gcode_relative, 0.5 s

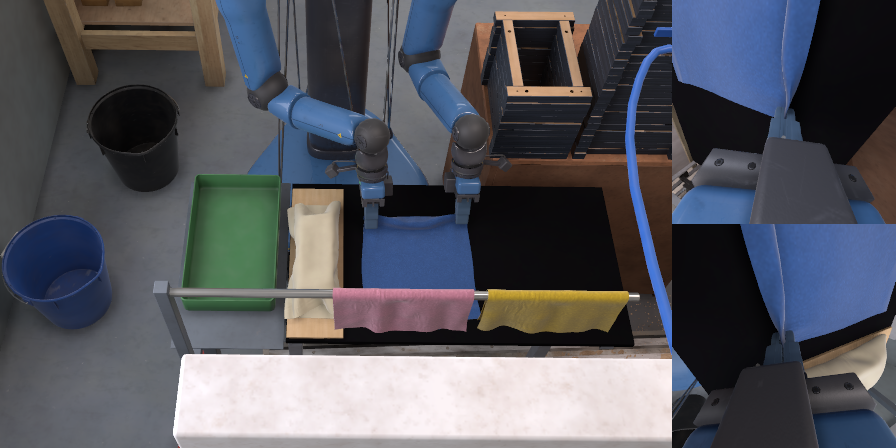R 406 77 21, 37 3 -93, 93 6 37, 6. L 392 285 20, 38 1 -93, -93 -2 -38, 2. Base. Camera 1361 -18 1542, -53 1 -85, 0 100 1

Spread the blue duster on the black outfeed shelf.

T1 G91 G1 X-5.0 Y0.4 Z1.0 A0.0 B0.3 C0.0 S20.3
T2 G91 G1 X-3.6 Y-0.1 Z1.4 A0.0 B0.6 C0.0 S20.4
